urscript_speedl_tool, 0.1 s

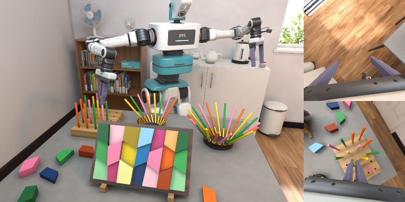R -264 448 1034, -19 97 -18, -70 0 72, 9. L 708 307 1387, 18 97 -19, -72 0 -70, 128. Base. Camera 598, 1 39 92, 100 -1 0

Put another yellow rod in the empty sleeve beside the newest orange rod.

speedl(in_tool([0.038, 0.001, -0.137, 0.00, 0.00, 0.00]), a=5) # right
rq_move(255) # right
speedl(in_tool([0.000, 0.000, 0.000, 0.00, 0.00, 0.00]), a=5) # left
rq_move(0) # left
set_base([0.000, 0.000, 0.00])
